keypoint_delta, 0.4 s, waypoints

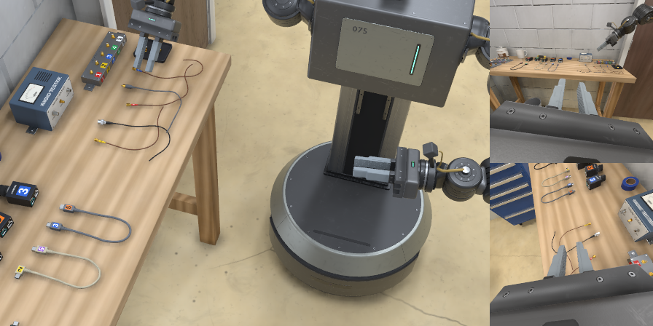R -233 1198 1187, -29 68 -67, -92 0 40, 20. L 245 1193 887, -98 5 19, 20 22 96, 24. Camera 1358, 0 80 60, 100 0 0

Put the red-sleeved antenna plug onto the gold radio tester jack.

R495499486480528536492537568 L449529530502479509500486508
